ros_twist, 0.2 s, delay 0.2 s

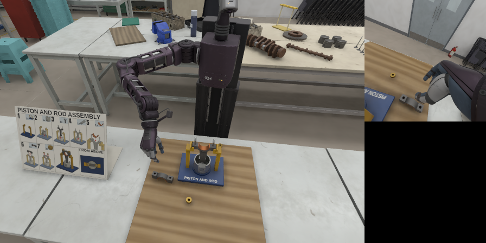R 579 -118 177, 0 34 -94, 100 0 0, 21, tips 13 16 104, 13 63 105, 6 37 62, -9 34 56, -18 33 50. Base. Camera 998 111 789, -70 -23 -68, -30 95 0

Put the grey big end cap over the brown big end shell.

twist: {linear: {x: 0.000, y: 0.000, z: -0.080}, angular: {x: 0.00, y: 0.00, z: 0.00}}
gripper: {position: 0.022}
thumb: {thumb_x: 0.000, thumb_y: 0.000, thumb_z: 0.000}
index: {index_x: 0.000, index_y: 0.000, index_z: 0.000}
middle: {middle_x: 0.000, middle_y: 0.000, middle_z: 0.000}
ring: {ring_x: 0.000, ring_y: 0.000, ring_z: 0.000}
little: {little_x: 0.000, little_y: 0.000, little_z: 0.000}
cmd_vel: {linear: {x: 0.000, y: 0.000}, angular: {z: 0.00}}
